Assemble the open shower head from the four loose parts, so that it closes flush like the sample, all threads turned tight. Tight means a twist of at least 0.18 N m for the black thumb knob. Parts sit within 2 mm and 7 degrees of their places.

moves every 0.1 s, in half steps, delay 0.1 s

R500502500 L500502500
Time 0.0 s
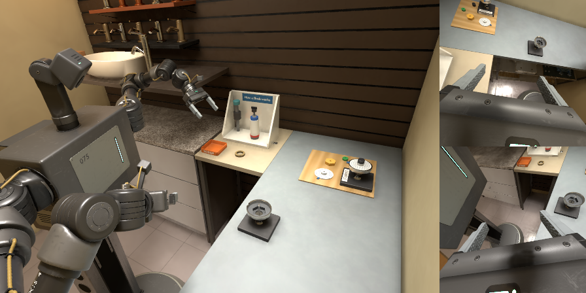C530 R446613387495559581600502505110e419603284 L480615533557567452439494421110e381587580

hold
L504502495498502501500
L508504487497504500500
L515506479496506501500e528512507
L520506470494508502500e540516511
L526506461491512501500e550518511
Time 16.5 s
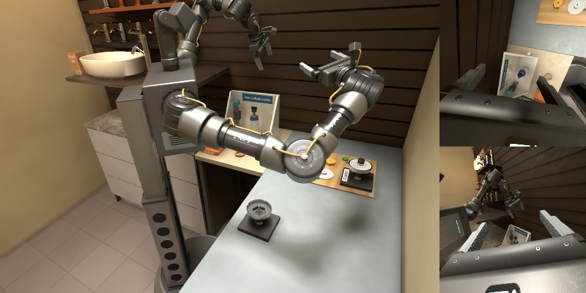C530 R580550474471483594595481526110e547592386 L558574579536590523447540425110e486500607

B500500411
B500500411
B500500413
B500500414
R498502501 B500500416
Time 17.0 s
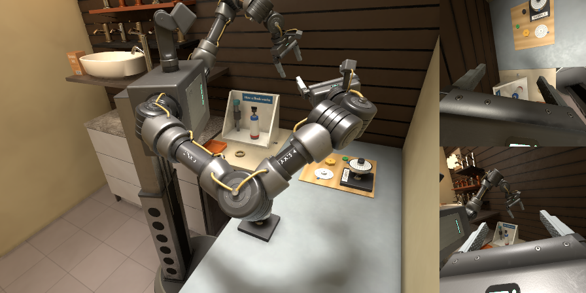C530 R567550431502483598598481495110e507592358 L579574538542590511427540445110e519500587

B500500420
B500500423
B500500427
B500500432
L500502503 B500500436
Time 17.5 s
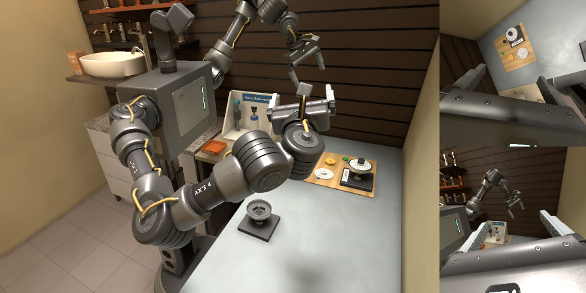C530 R544550398529483594593481467110e465592345 L585574497543590499414540468110e542500560

B500500442
R502500503 B500500448
L500502503 B500500454
B500500461
B500500467
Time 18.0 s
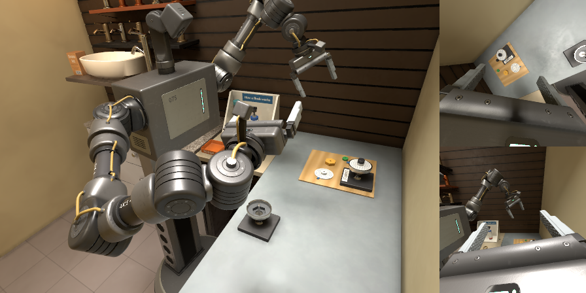C530 R525550381546483587585481451110e434592343 L583574471542590491410540484110e553500538

L502502503 B500500474
B500500481
R502502503 L501502504 B500500490
hold
hold
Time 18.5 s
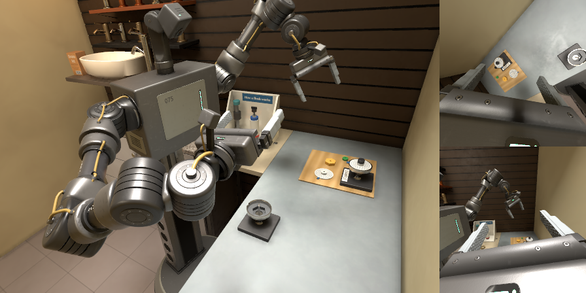C530 R515550374553483583581481444110e421592344 L581573459541590487409540492110e557500528

hold
hold
hold
L504508505498496501500
L512516513498492501500
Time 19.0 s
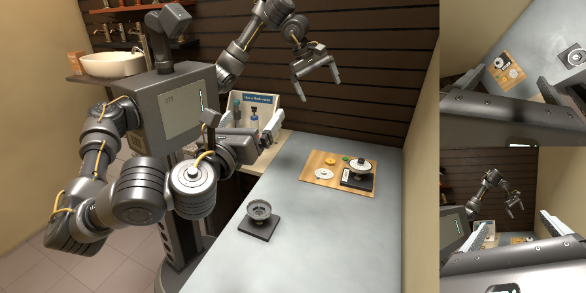C530 R515550374553483583581481444110e422592344 L581574460541590487409540492110e557500529

L526532528494486502500
L538544539492480503500
L550560552491472504500
L559568561489466505500
L563576566486462505500e545554551
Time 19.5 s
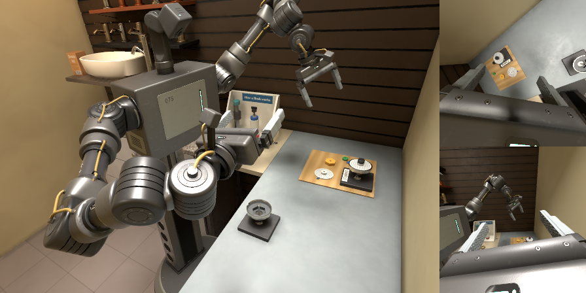C530 R515550374553483583581481444110e422592344 L588581467541591489410538477110e563506534

L565576566486462505500e540556552
L564576567488462504500e538558552
L564574567488462504500e536562553
L565576566488462504500e533564552
L565576566488462504500e534576557
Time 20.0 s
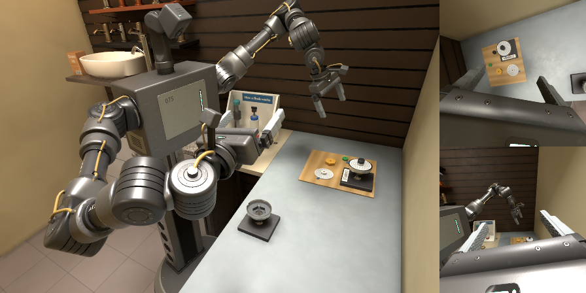C530 R515550374553483583581481444110e422592344 L604600483540591492422529445110e574520547

L565576566487462502500e531586556
L564576567487462502500e524584554
L565576566487462502500e519584553
L565574566487462502500e514580547
L563574566487462502500e509580543
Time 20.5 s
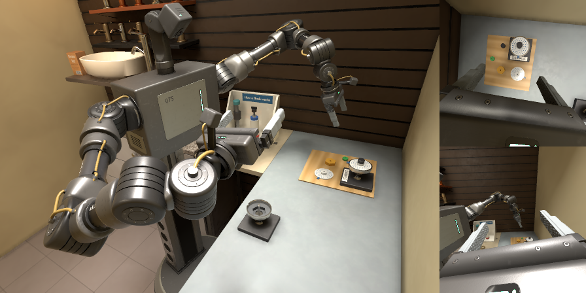C530 R515550374553483583581481444110e422592344 L621619500539592494443519420110e581541561

L564574565488462501500e505578541
L564574565488462501500e504572532
L565574566488460501500e502566526
L564574565488462501500e500556520
L563572563488464501500e501548512
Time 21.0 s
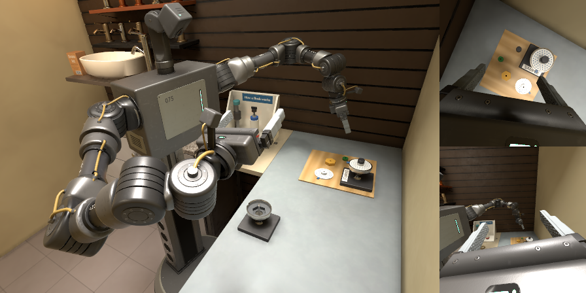C530 R515550374553483583581481444110e422592344 L637637517538592498473509404110e582560569

L556562553488468501500e500538507
L545552544490474500500e504530499
L531536529494482499500e503522498
L520522517497488500500
L509510506
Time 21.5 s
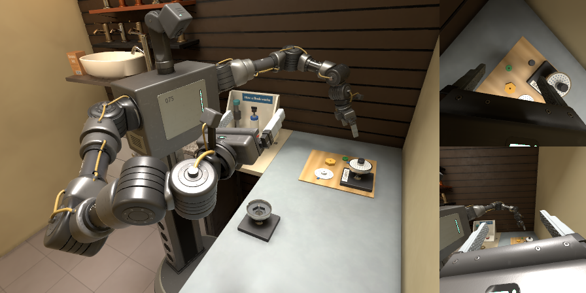C530 R515550374553483583581481444110e422592344 L650652530537593500500501400110e583569571

hold
L499502498
hold
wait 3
L500502497
hold
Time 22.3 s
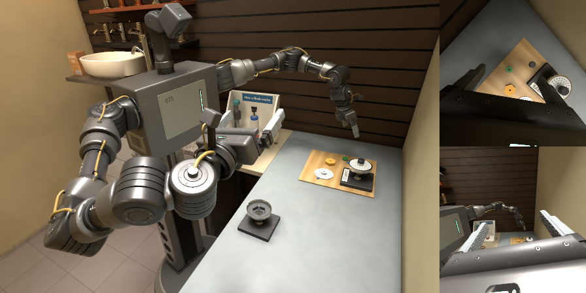C530 R515550374553483583581481444110e422592344 L651653531537593501501500400110e583570570

hold
hold
L500510500
L500524503500500500460
L500550503498500501460
L501574502500500503460
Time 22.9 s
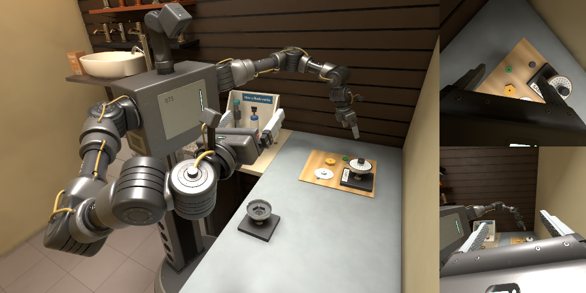C530 R515550374553483583581481444110e422592344 L651654530537593501501500400110e584570570

L501600502500500503460
L501614502500500503462
L498608501500500503500
L500592500500500503500
L500564500
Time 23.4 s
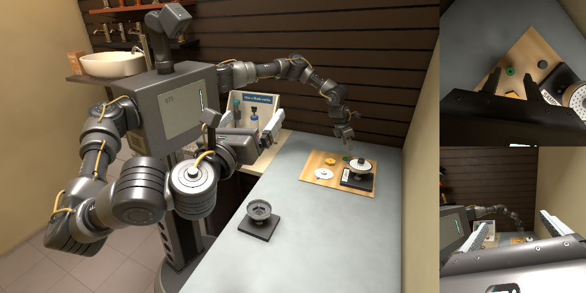C530 R515550374553483583581481444110e422592344 L651678531535594500501500400046e586579563

L498542501
L497518500
hold
hold
L500502500
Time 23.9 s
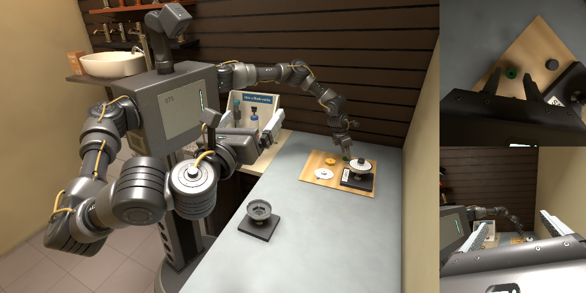C530 R515550374553483583581481444110e422592344 L651687531534594500501500400046e587584559

hold
L501506502
L501514502
L501520502
L501524502
L501522502
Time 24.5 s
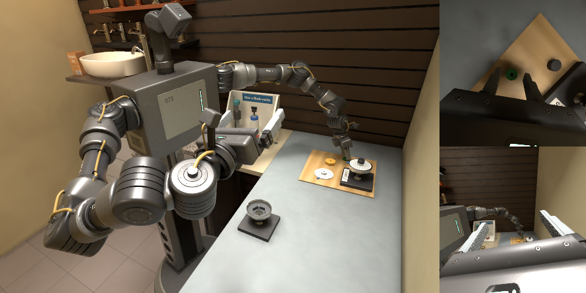C530 R515550374553483583581481444110e422592344 L651690531534594500501500400046e588585558

L500520500
L500514500
L499508498
L500504500
hold
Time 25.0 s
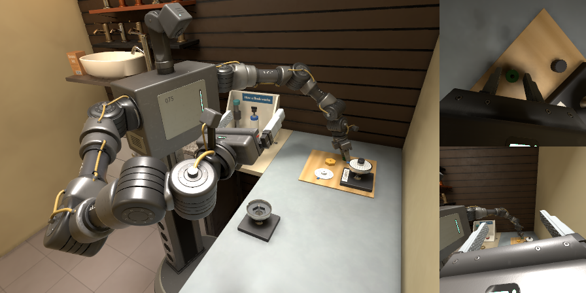C530 R515550374553483583581481444110e422592344 L651693531534594500501500400046e588588556

L500502500500500500495
hold
hold
L498502501500500500495
hold
L500502500500500500495
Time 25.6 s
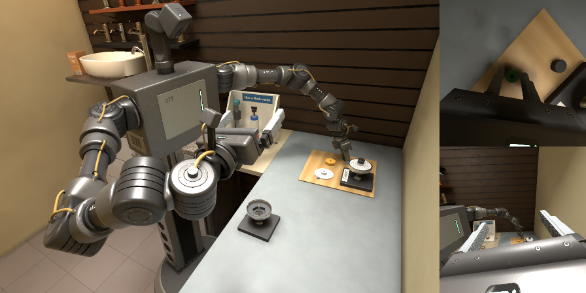C530 R515550374553483583581481444110e422592344 L651693531534594500501500400036e588588556

L500502500
L500502500500500500495
hold
L500502500500500500495
hold
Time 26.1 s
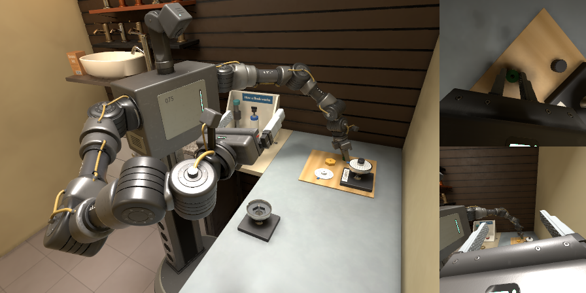C530 R515550374553483583581481444110e422592344 L651694531534594500501500400028e588588556

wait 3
L500492500
L500478500
L496454498
L490434493500502500500
L473416480501506502500
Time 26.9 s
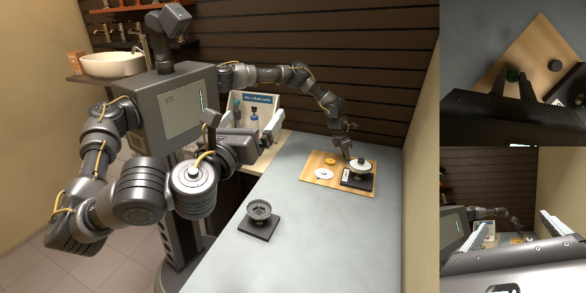C530 R515550374553483583581481444110e422592344 L651691531534594500501500400027e587585559

L457410465501510502500
L439416450501514502500
L426430443501518502500
L416444432501520502500
L411456429501522502500
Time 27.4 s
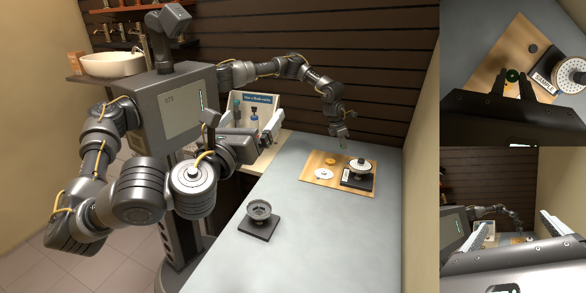C530 R515550374553483583581481444110e422592344 L640668522534594497492500400027e584576568

L407468427502522503500
L403476425502524503500e512480472
L403482422502524503500
L403486422501524502500
L402492423501522502500
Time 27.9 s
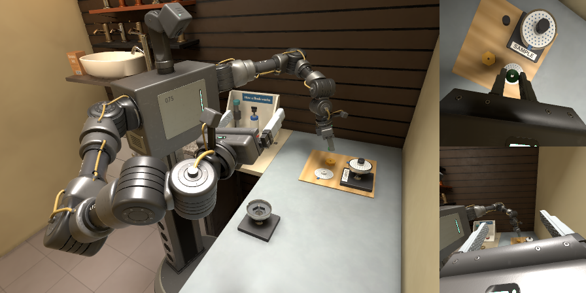C530 R515550374553483583581481444110e422592344 L617659504532594492473502404027e586571564

L401496426501522504500
L403498425501522504500e522486417
L402498423499524506500
L402500423498524504500
L402502423498524504500
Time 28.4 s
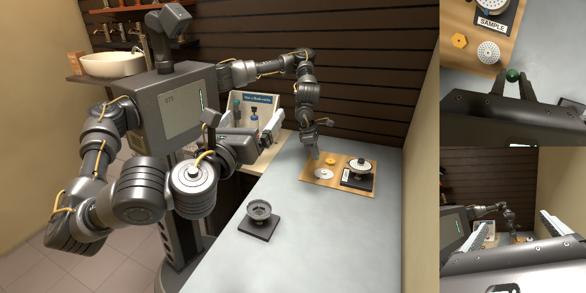C530 R515550374553483583581481444110e422592344 L593658485528595487454501411027e591569546

L403502425498522504500e506494386
L403502425498524504500e499488380
L400504424498524501500e488472365
L402504423498524501500e478476360
L402504423497522500500e469482362
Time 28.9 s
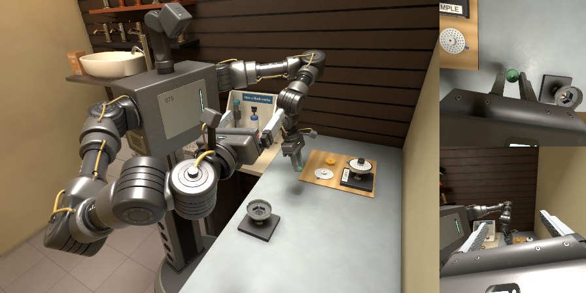C530 R515550374553483583581481444110e422592344 L568658466522595480437499422027e592566518

L403504425497522500500
L403508427498522497500e442488359
L404508426498522497500e428478360
L404508426498518497500e419480368
L405510428498514497500
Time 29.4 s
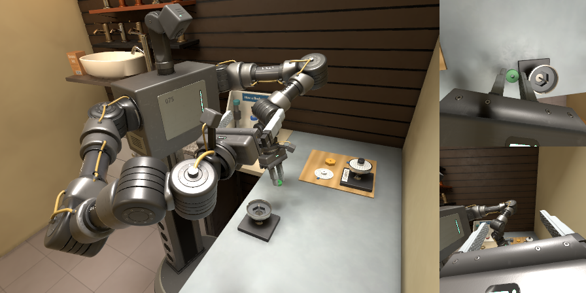C530 R515550374553483583581481444110e422592344 L544659447520595475423499436027e579563482

L418516438
L435518451499506498500
L462520471
L483522487
L498516497
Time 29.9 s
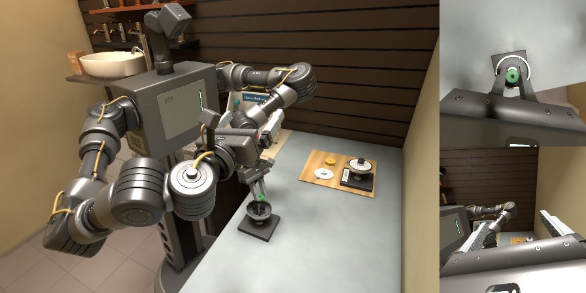C530 R515550374553483583581481444110e422592344 L526662433520594473419500442027e563565460

L500508500
hold
hold
hold
hold
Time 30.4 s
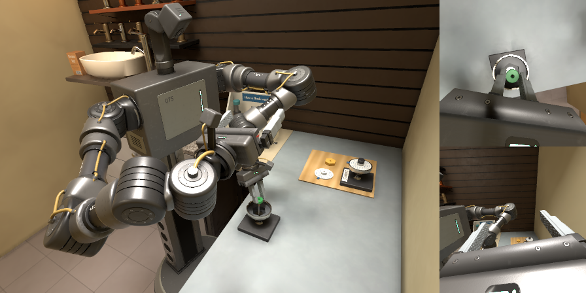C530 R515550374553483583581481444110e422592344 L525664432519594472419500442027e562567459

L501502502
L502502503
hold
hold
hold
L499508498
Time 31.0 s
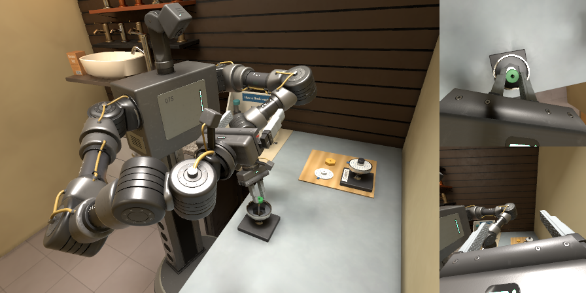C530 R515550374553483583581481444110e422592344 L525664432520594472419500442027e562567460

L496512498
L497516500
L499514498
L500514500
L500514500
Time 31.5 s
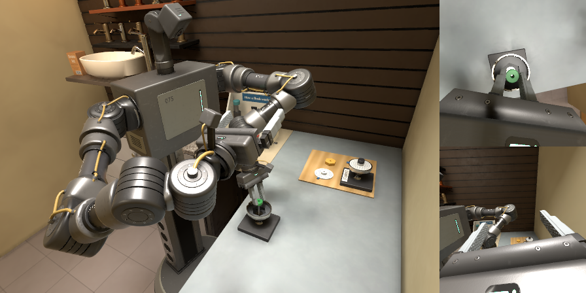C530 R515550374553483583581481444110e422592344 L525666432520594472419500442027e562569459

L501516502
L500520500
L500526500
L500530500
L500528500
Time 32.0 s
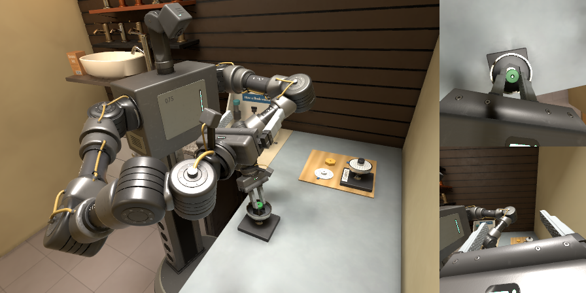C530 R515550374553483583581481444110e422592344 L525671432520594472419500442027e562573459

L500526500
L500520500
L500516500
L500512500
L500510500
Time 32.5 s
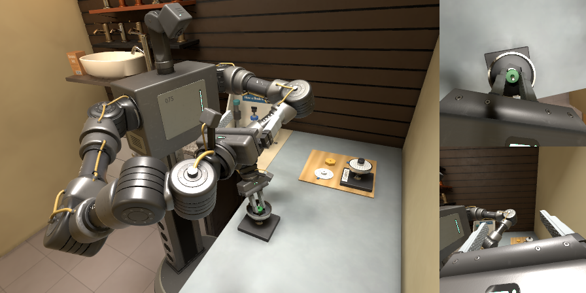C530 R515550374553483583581481444110e422592344 L525676432520594472419500442027e562578459

hold
hold
hold
L500502500500500500510
L500502500500500500509
hold
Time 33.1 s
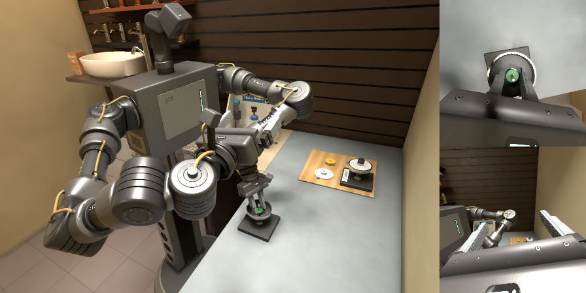C530 R515550374553483583581481444110e422592344 L525677432520594472419500442037e562579459

hold
L501496502
L501486502
L501470502
L500450503e496446495
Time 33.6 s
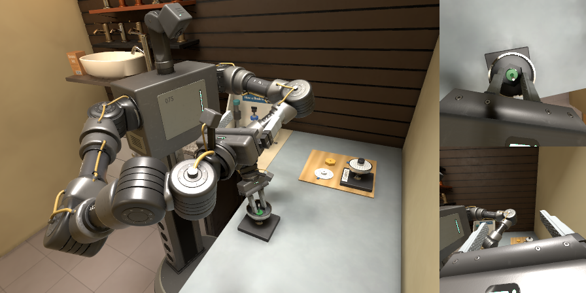C530 R515550374553483583581481444110e422592344 L525675432520594472419500442036e563578459

L517446517500498500500e515438517
L547458545501496502500e545450549
L575476566502492503528
L588488580502486506500
L589494578502482506500
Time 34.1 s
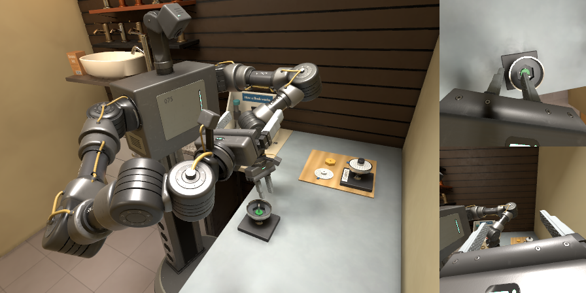C530 R514550374553483583581481444110e422592344 L533665439520594473420499440036e570567468

L589496578501478504500
L585498576502476503500
L587498578502476503500e550494627
L588500580501476502500e541490631
L590500580501476502500
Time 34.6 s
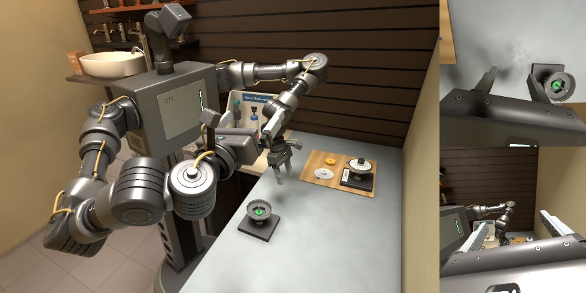C530 R515550374553483583581481444110e422592344 L557663461520596479434497425064e588566499

L590502580502474499500
L588502580503474498500
L587502578503476498500
L587502575502476496500e497518621
L587504578500474497500
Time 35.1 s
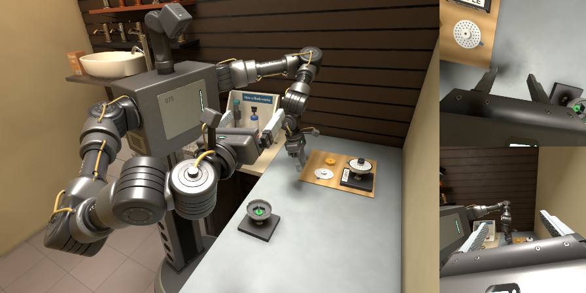C530 R515550374553483583581481444110e422592344 L579663481525596485452499412064e592566532

L589506581500474497500
L589510581500476497500
L588510577500476497500
L585514576500476497500
L587518575500476497500
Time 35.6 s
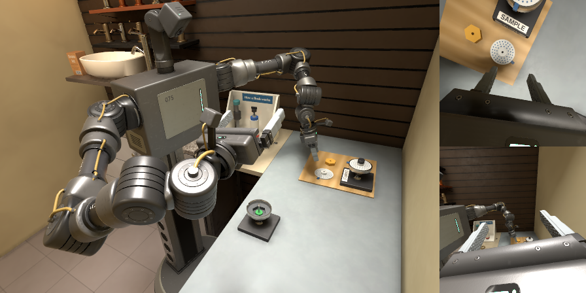C530 R515550374553483583581481444110e421592344 L602665500529595491472500404064e588571559

L585524576500476497500
L584530575500476497500
L580542573499478498500
L574554565499482498500
L558564552499488498500
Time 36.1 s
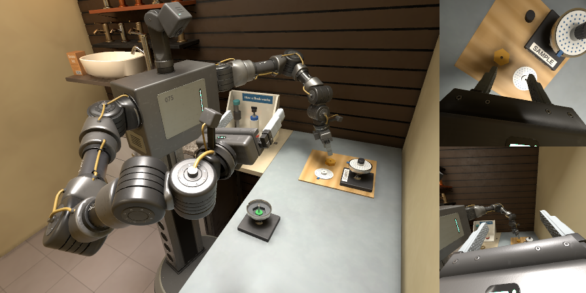C530 R515550374553483583581481444110e421592344 L621671517531595497490500401064e583575571

L538568535500492497500
L520560517
L506544505
L500526500
hold
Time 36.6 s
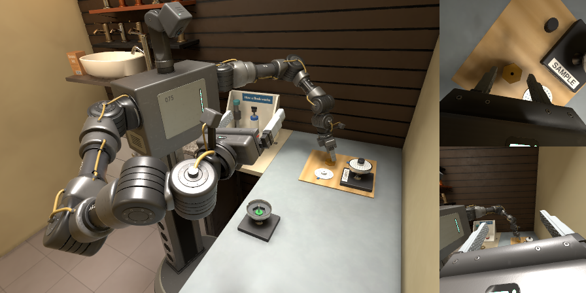C530 R515550374553483583581481444110e421592344 L630685526532595499496500400064e584580569

hold
hold
hold
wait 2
L499510498
L499520498
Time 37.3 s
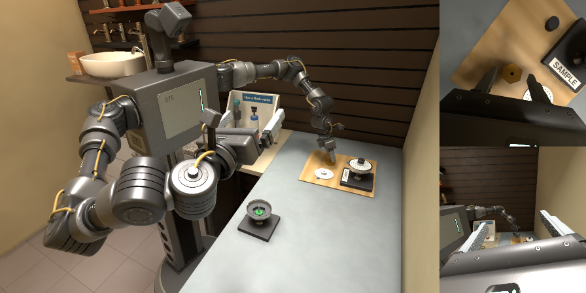C530 R515550374553483583581481444110e421592344 L630686526533595499496500400064e584581568

L499526498
L499526498
L500522500
L500516500
L500510500
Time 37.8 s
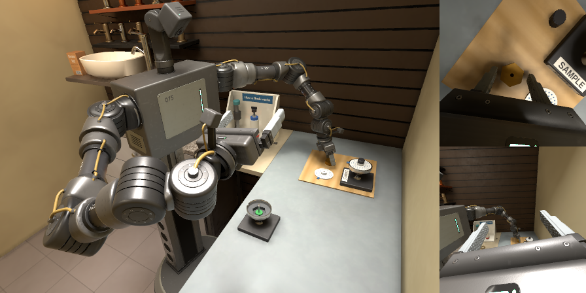C530 R515550374553483583581481444110e421592344 L630692525533595499496500400064e585583566

L500506500
L500504500
hold
hold
L500502500500500500495
hold
